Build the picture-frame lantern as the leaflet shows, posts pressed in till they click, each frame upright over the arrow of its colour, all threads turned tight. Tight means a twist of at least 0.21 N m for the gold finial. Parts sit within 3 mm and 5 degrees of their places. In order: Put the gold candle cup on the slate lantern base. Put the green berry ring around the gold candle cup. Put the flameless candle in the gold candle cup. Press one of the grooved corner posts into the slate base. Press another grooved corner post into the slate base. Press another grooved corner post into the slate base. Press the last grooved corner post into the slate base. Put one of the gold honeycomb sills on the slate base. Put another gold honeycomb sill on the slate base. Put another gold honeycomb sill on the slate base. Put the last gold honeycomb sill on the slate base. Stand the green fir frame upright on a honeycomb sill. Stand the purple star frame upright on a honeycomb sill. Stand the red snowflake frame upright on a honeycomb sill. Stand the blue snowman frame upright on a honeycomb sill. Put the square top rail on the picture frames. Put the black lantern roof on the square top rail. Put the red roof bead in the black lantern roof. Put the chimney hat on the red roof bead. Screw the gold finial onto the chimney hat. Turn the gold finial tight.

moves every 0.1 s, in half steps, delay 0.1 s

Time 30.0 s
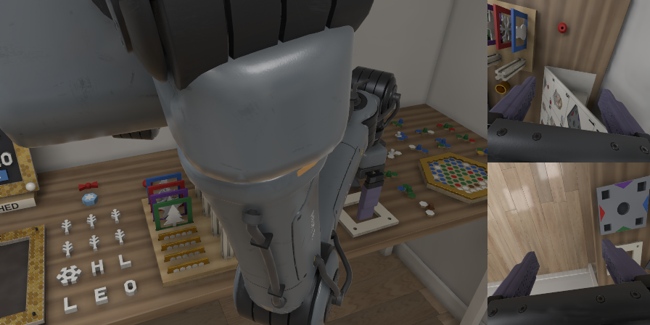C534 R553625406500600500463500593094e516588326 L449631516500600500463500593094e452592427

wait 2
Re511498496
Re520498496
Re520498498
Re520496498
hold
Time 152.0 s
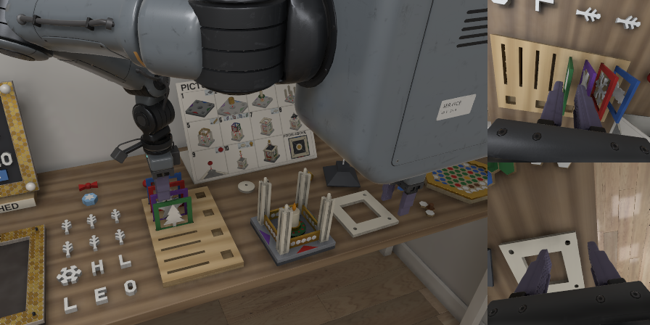C534 R603676466500600500539500408056e661560482 L456661450500600500464499593020e425546402

L500528500
L500518500e501518496
L500510500500500500480e500520494
L500506500
hold
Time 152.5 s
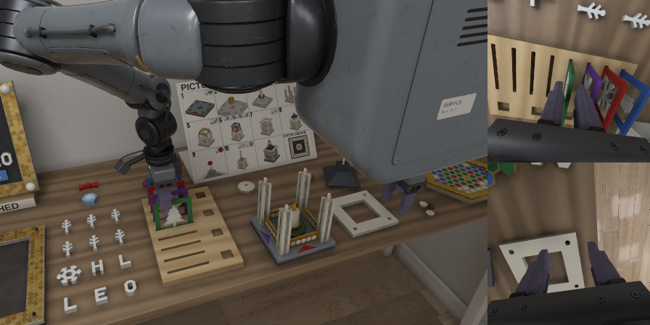C534 R603676466500600500539500408056e661560482 L456667451499600501464499593020e425550402

hold
hold
hold
hold
hold
L498496501
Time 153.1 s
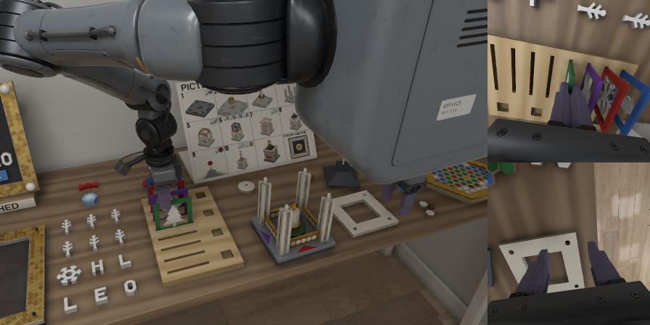C534 R603676466500600500539500408056e661560482 L456667451499600501464499593005e425550402

L498480501
L502460499500502500500
L513442500500506500500
L528432502498512501500
L554432504499526502500
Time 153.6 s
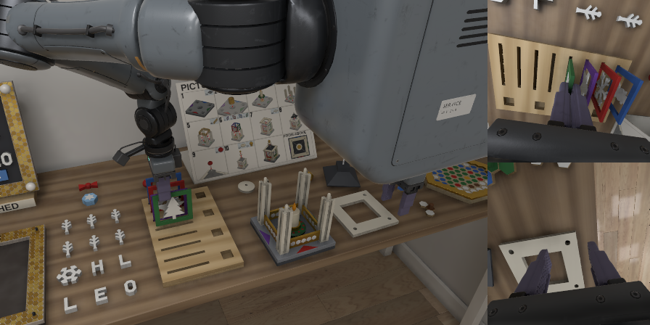C534 R603676465500600500539500408056e661560482 L457657450499600501467498594005e424544400

L578436508499538502500e517462541
L586440507499542502500
L586440507499542502500
L587442505499542502500
L588442507499542502500
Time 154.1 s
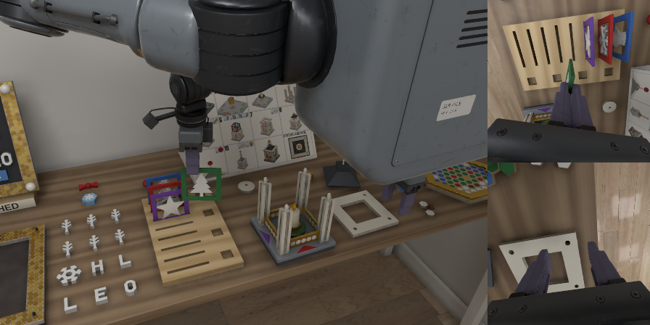C534 R603676466500600500539500408056e661560482 L479639453497600501503499600005e431535413

L588442507498542501500
L590444508500542500500e556456558
L594456507501544502500e572442566
L599468507501548502500e585452566
L601482509501550502500e588474561
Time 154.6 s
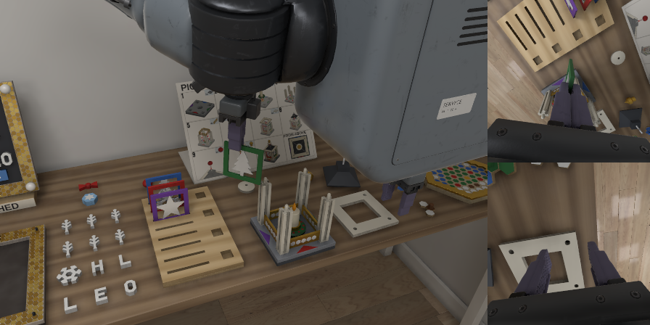C534 R603676466500600500539500408056e661560482 L502626454496600503539499592005e444525427

L603492508501550502500
L604496510502550501500
L601498509502548501500
L590498506502542501500
L577498506502538501500
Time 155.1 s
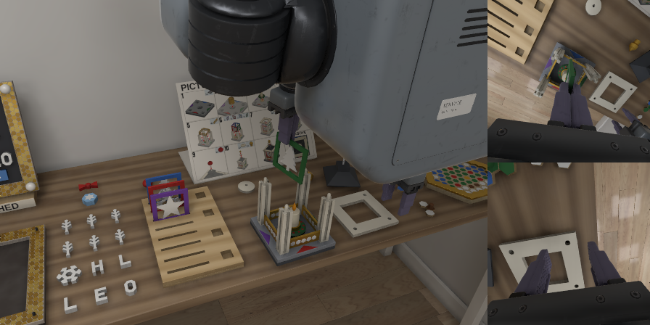C534 R603676466500600500539500408056e661560482 L533623457495600506580500560005e473522444

L562500506502530499500
L550504506500524500500
L530510503500514500500
L513514500502506499500
L502510499
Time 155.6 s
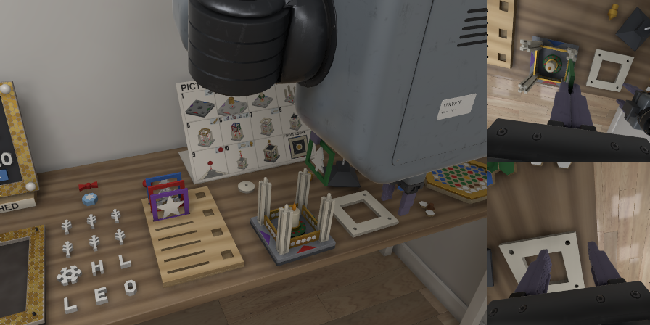C534 R603676466500600500539500408056e661560482 L546624459496600508591500541005e483523447

hold
hold
L499512498
L499524498e511510503
L499524498
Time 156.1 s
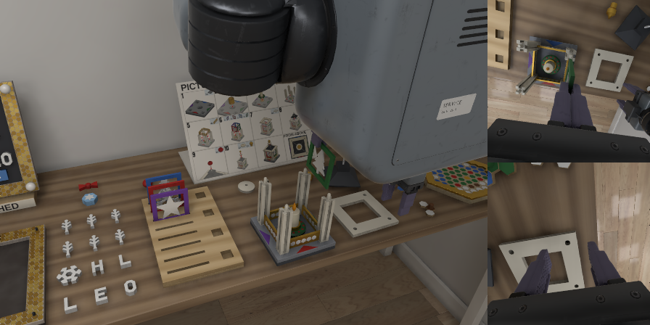C534 R603676466500600500539500408056e661560482 L546627458497600509592500540005e484525448

L500518500500500500500
L501512496
L504508493
L503510495
L500518500498500499500
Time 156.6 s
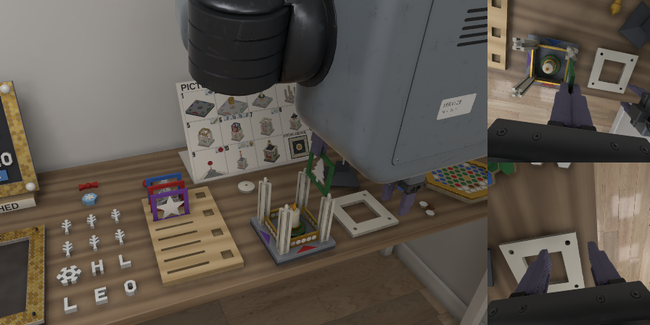C534 R603676466500600500539500408056e661560482 L547631457496600509592500540005e485527448

L497528505493500496500
L494538508488500493500
L494554508488500495500
L498568507493500496500
L499570502
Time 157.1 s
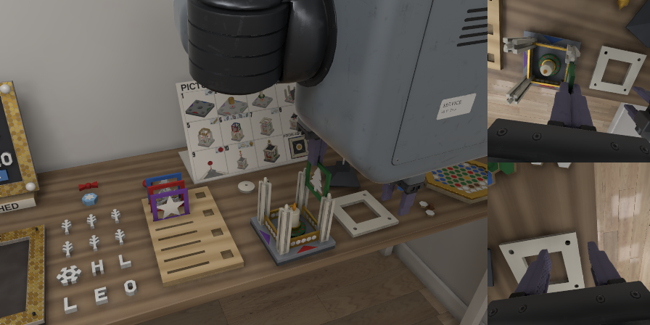C534 R603676466500600500539500408056e661560482 L546642459500600501592500540005e484537449

L498564501
L500546500500500500500
L500526500
L501512502
hold
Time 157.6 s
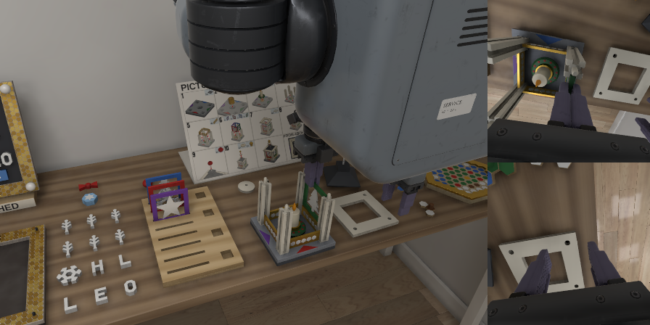C534 R603676466500600500539500408056e661560482 L546655459500600500592500540005e486544449

L500500500
hold
L500500500500500500510
L500500500500500500509
hold
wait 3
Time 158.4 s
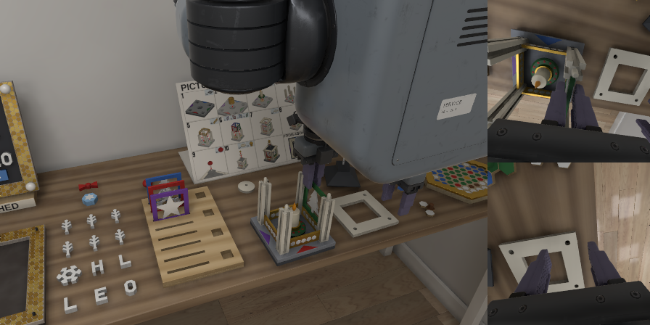C534 R603676466500600500539500408056e661560482 L546656459500600500592500540014e486544449

L500496500
L500484500e501482502
L498470501500498500506
L487456500500494500500
L468448499500486500500
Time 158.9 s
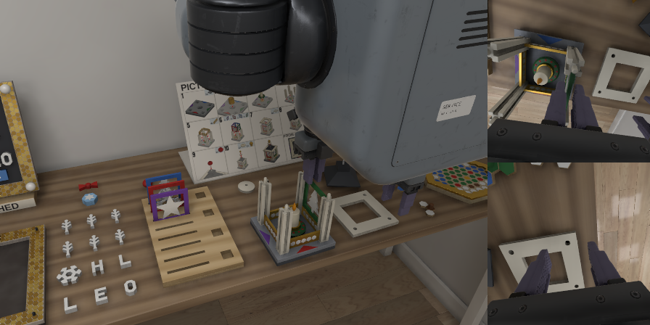C534 R603676466500600500539500408056e661560482 L545649459501600500591499542014e483539449

L435466501500470500500
L410490500498458501500
L399502499498454501500
L399502499500452500500e417496461
L399504499500452500500e420494458
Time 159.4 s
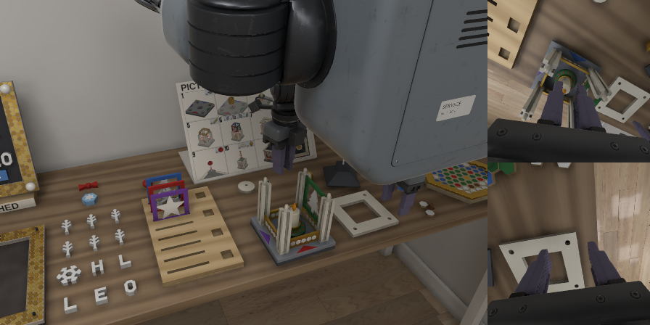C534 R603676466500600500539500408056e661560482 L521645459500600500569500573020e462536441

L400508501500454500500
L400510501500454500500
L399512499499454502500
L399516499499454502500
L402520501500454500500e444506446
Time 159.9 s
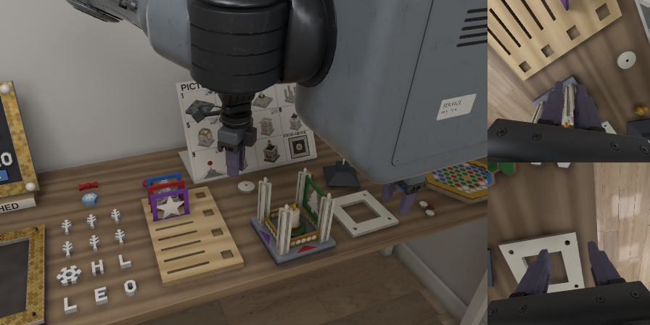C534 R603676466500600500539500408056e661560482 L493648459500600500530500595020e442538426

L402520501500454500500e451504448
L402518501500454500500e458508450
L404518500500454500500e462512451
L410518500500458500500e467512454
L421516501501462502500e477510465
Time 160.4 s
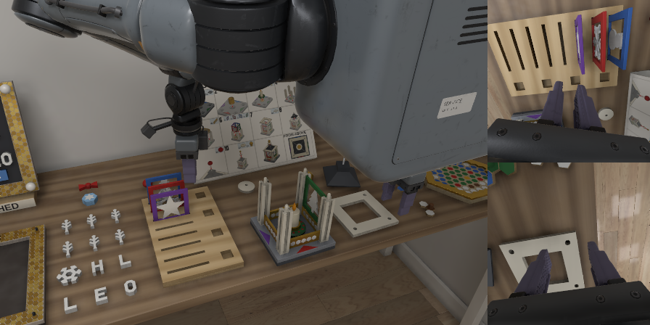C534 R603676466500600500539500408056e661560482 L466653459500600500487500599020e430540412

L431514500501468502500e484504474
L446514500500474500500
L458514498500480500500
L475516501500488500500
L488516502
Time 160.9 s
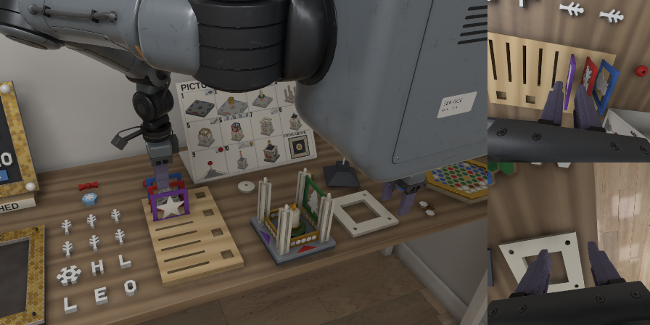C534 R603676465500600500539500408056e661560482 L453657459500600500465500594020e427542407

hold
hold
L500500500
hold
L500504500
L501516502502498501500
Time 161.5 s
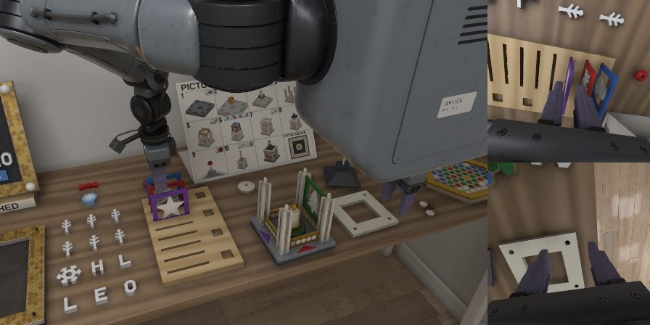C534 R603676466500600500539500408056e661560482 L452659459500600500464500593020e427543407

L501530502e501526498
L500532500502500499500e501532496
L500528500e500526494
L500518500
L500512500500500500480
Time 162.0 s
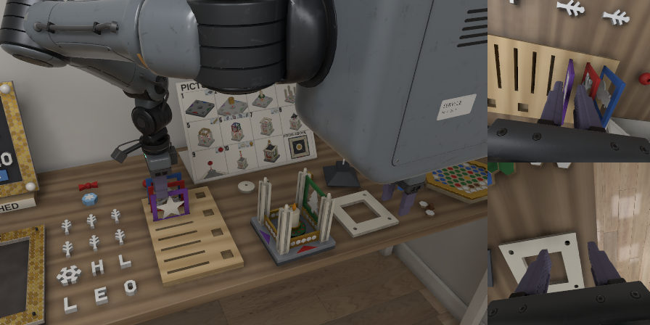C534 R603676466500600500539500408056e661560482 L452666459500600501464499593020e428550407

hold
hold
hold
hold
hold
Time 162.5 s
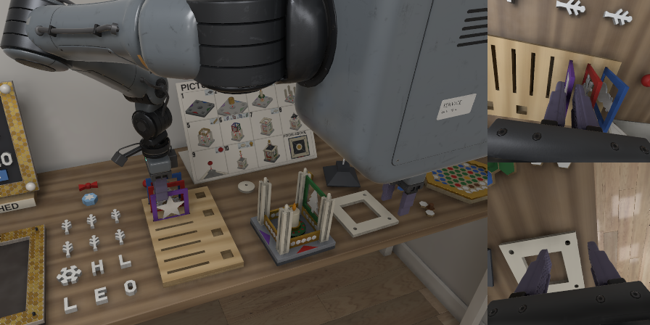C534 R603676466500600500539500408056e661560482 L452667459500600501464499593006e428550407

L500498500
L500480500
L502460501501502502500
L514444498501510502500
L532434494500520500500
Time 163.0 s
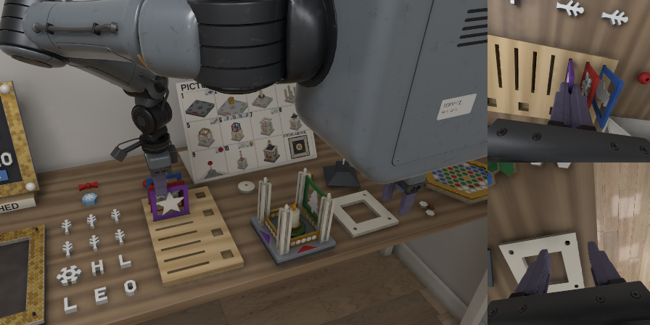C534 R603676466500600500539500408056e661560482 L453661459499600501465498594005e426546405

L559438488501536502500
L581448486499552504500e512466526
L593452484499560504500e520466538
L593452484501560502500e526468542
L593454482501560502500
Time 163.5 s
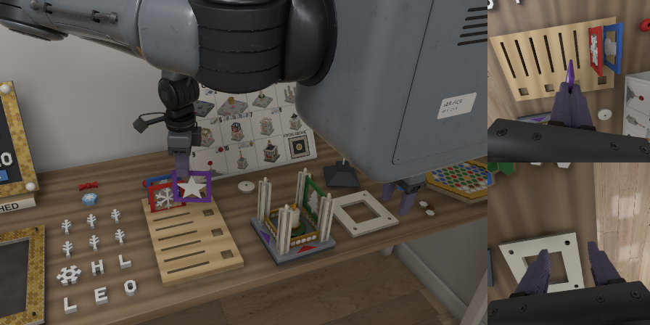C534 R603676466500600500539500408056e661560482 L472645456497600503508497600005e430536412

L595454483501560504500
L595454483499560504500
L593452484499558504500
L591454484501558504500
L587456484501556502500e559464549
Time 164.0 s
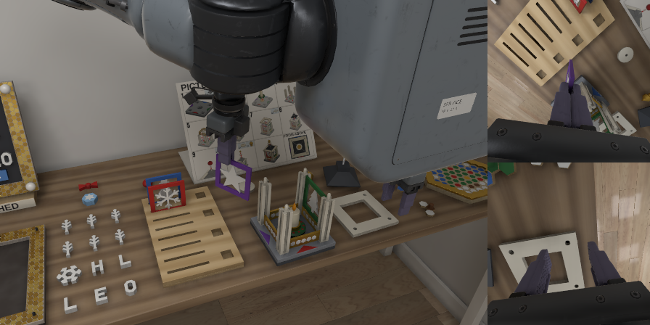C534 R603676466500600500539500408056e661560482 L499632451495600506562498579005e442528426

L581460486499550502500
L569466487499544502500
L558480491501536502500
L546494492501530502500
L530506495500518500500
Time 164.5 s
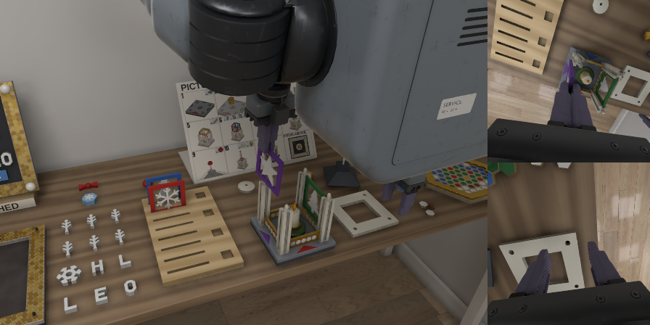C534 R603676466500600500539500408056e661560482 L517624448496600508588500548005e455522435

L512514498500508500500
L502510499
hold
hold
L501514502
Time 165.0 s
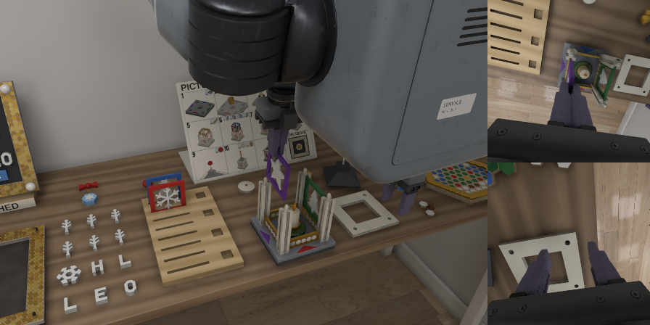C534 R603676466500600500539500408056e661560482 L521625447496600508592501540005e459524438

L501526502
L501524502
L500518500
L501512496
L504508493
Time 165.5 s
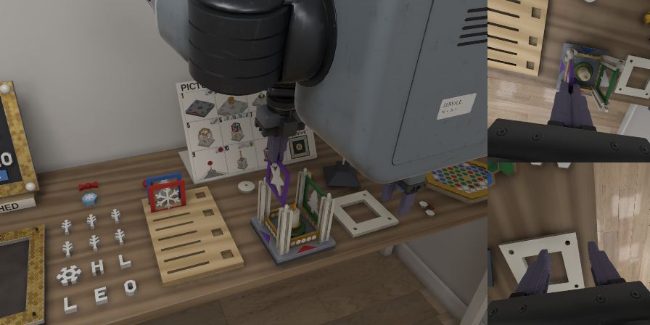C534 R603676466500600500539500408056e661560482 L521631448496600508592501540005e459528439

L503510495
L500516500499498498500
L497528505494498494500
L494540508489500493500
L496554507489500493500e491536497
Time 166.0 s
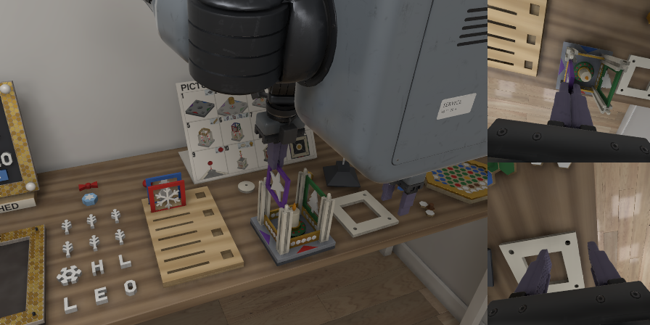C534 R603676466500600500539500408056e661560482 L521636448498600505591499540005e457533438

L498566507493500496500e502540501
L499570504
L501564502
L500546500
L500528500
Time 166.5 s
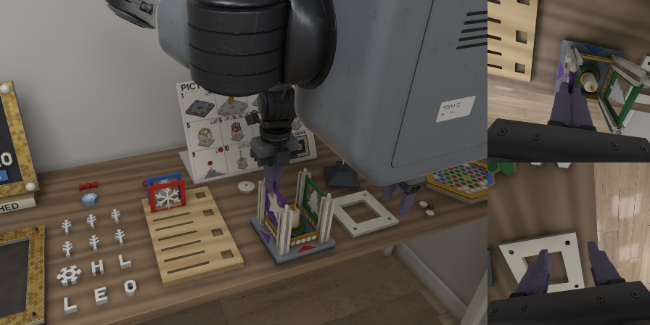C534 R603676466500600500539500408056e661560482 L520653449500600501592500540005e459545439

L500512500
hold
hold
L500500500500500500510
L500500500500500500509
hold
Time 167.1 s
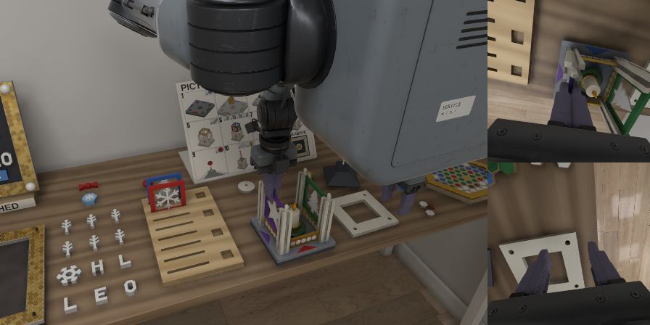C534 R603676466500600500539500408056e661560482 L520656449501600501592499540005e459546439

hold
L500492500
L500478500
L490462503500496500506
L477450507500486500500
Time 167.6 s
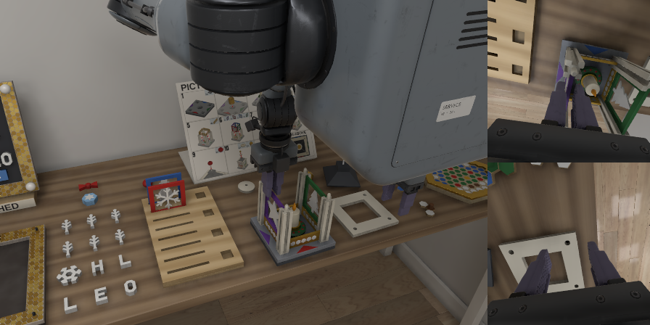C534 R603676466500600500539500408056e661560482 L520652449500600501591499540014e458542438

L454458514500470500500
L425480521500454500500
L405502525500442500500e435490451
L399514527498438501500
L402518528500440500500
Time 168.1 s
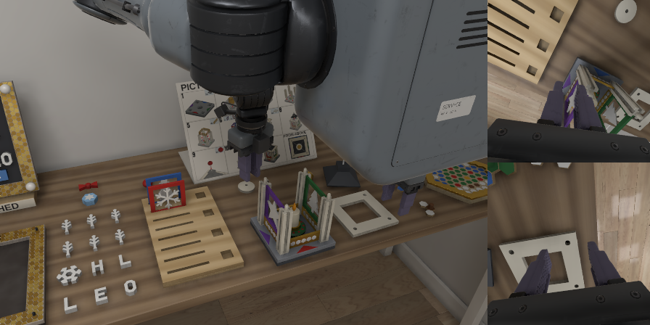C534 R603676465500600500539500408056e661560482 L501646454500600501568499573020e443538427

L401520526500440500500
L401520526500440500500
L401520526500440500500
L403518526500440500500
L406518527500442500500e482506474
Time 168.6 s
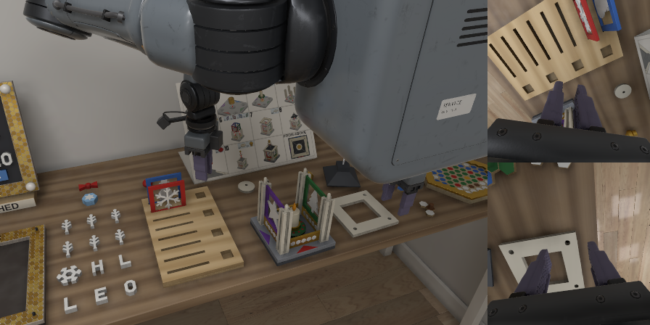C534 R603676466500600500539500408056e661560482 L477651460500600500522500597020e433541416

L413518524500446500500e488510481
L425514521500454500500e491512484
L436514516500462500500
L450514513500468500500
L466514511501478502500
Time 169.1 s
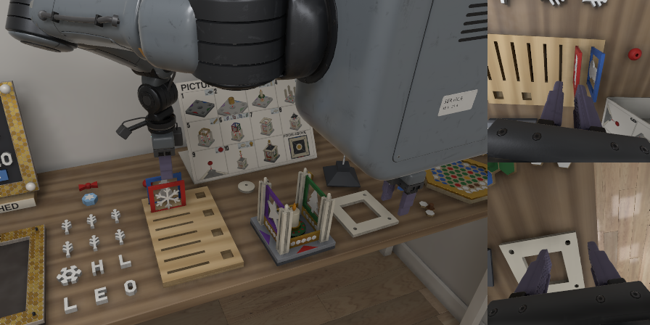C534 R603676466500600500539500408056e660559482 L452656466501600500471500596020e429545410

L483516505501490502500
L494514502500496500500
hold
hold
hold
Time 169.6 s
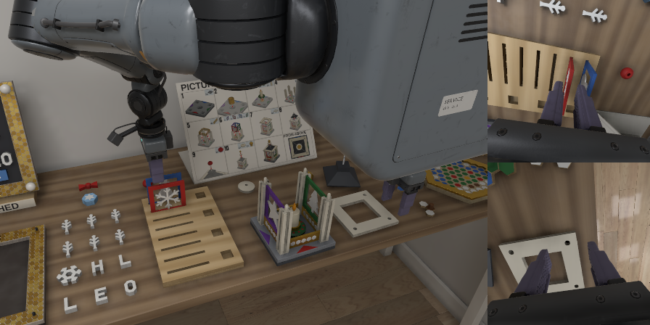C534 R603676466500600500539500408056e660559482 L449659468500600500464500593020e430547410

hold
L502516501
L502532501502502501500
L502534499
L498526499
L498518501
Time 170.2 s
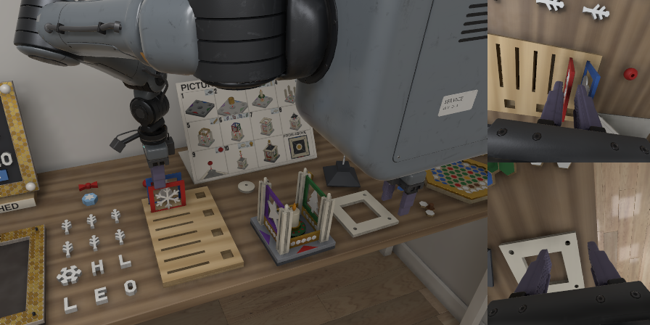C534 R603676465500600500539500408056e660559482 L449665468500600501465499593020e431551411

L500512500
L500506500
hold
hold
L500500500500500500480
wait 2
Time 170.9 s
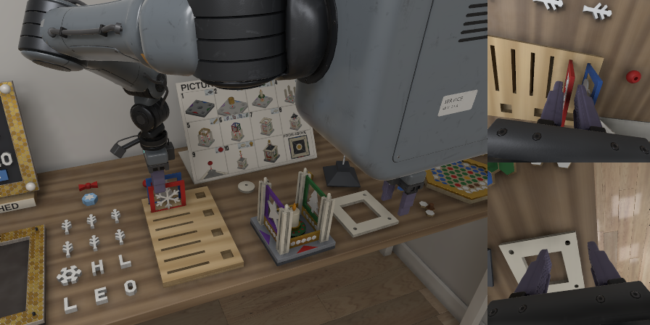C534 R603676466500600500539500408056e660559482 L449667468500600501465499593020e431552412

hold
hold
hold
L502496499
L502480499
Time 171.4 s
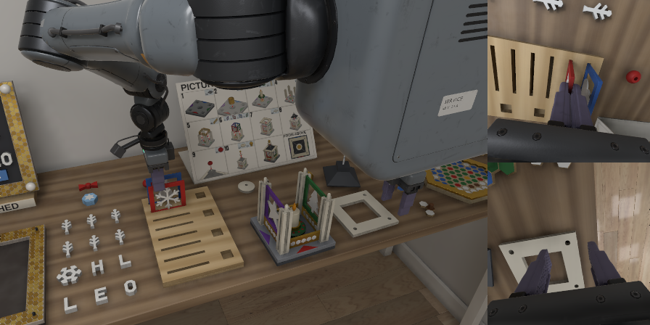C534 R603676466500600500539500408056e660559482 L449667468500600501465499593005e431552412

L502460499
L510442497
L526432490498500501500
L552432480e493462498
L575438473499498502500e499468504
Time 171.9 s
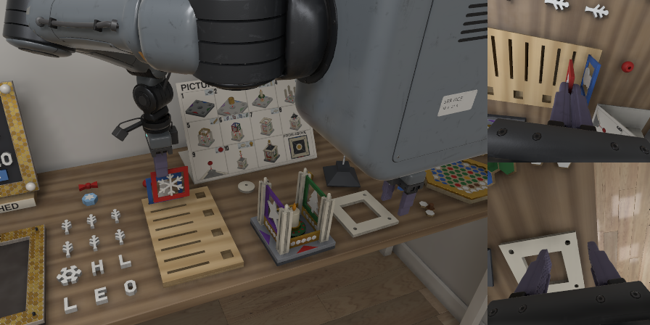C534 R603676466500600500539500408056e661559482 L456651465499600501464499593005e428543409

L584444468e506476513
L586444467498500501500
L586444467496500501500
L585444470497498503500e520474531
L587448469e529456541
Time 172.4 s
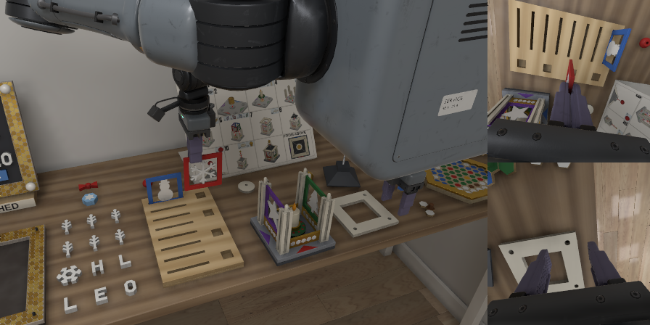C534 R603676466500600500539500408056e660559482 L479635457497600500463499593005e431536414

L588450467498498501500e545440551
L592456466499498502500e552444555
L596464464e566452559
L597474462496498501500e575458561
L596482464496498501500e579476559
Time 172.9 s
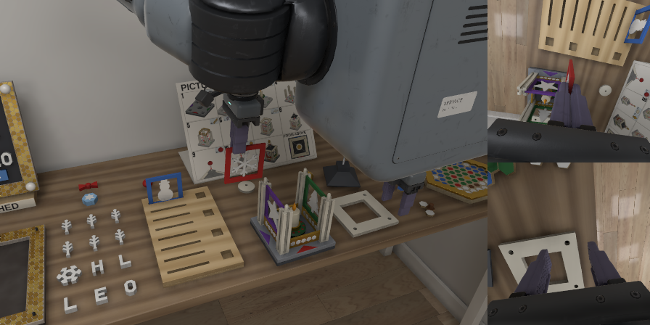C534 R603676466500600500539500408056e661559482 L505624447494600498462499592005e447522430

L598492464499498502500e583492558
L596496464e594482553
L586498467498498501500e593482543
L575498473498498501500
L560500477
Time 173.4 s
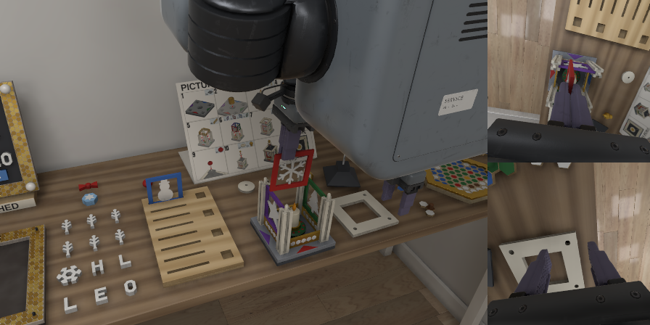C534 R603676466500600500539500408056e660559482 L530623438492600497460500592005e471519443

L547504482498500501500
L528510489
L513516496500500500500
hold
hold
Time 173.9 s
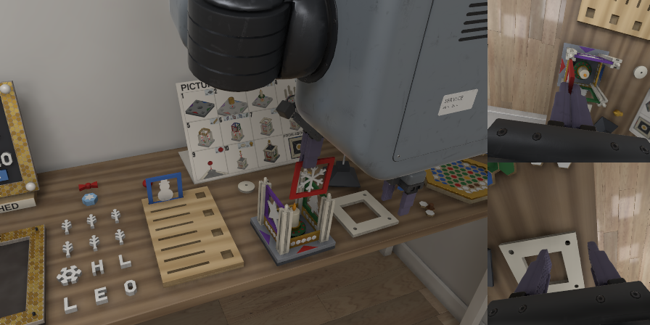C534 R603676466500600500539500408056e660559482 L537625435492600496460500592005e479522446

L501500502
hold
L500502500
L498512501
L498524501
L500524500
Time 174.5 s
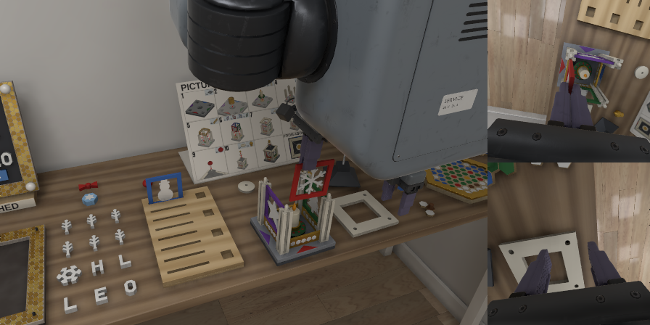C534 R603676466500600500539500408056e660559482 L537628436492600496460500592005e479524447

L501518502
L503512503
L507508502
L505510503
L502516501502500499500
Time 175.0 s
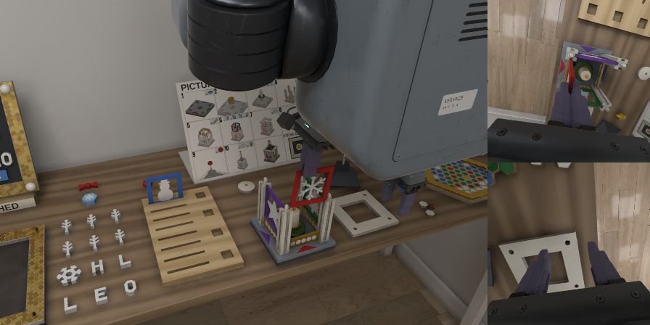C534 R603676466500600500539500408056e660559482 L538632436491600496460500592005e481527448

L497528497504500493500
L490540495507500488500
L488554495507500488500e473536494
L493568496504500493500
L498570499501500498500
